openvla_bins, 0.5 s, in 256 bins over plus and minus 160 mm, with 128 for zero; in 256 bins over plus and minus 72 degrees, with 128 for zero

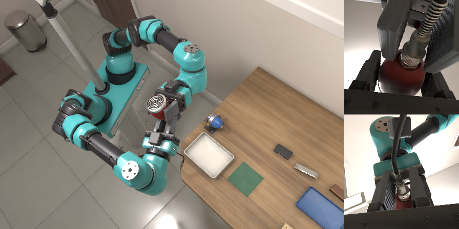R -12 17 912, 28 -91 31, -88 -12 46, 24. L -39 -12 856, -58 57 -58, 80 27 -53, 60. Camera 1396, -16 -46 -87

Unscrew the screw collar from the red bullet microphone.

129 128 128 128 128 128 0 128 128 128 128 128 128 137
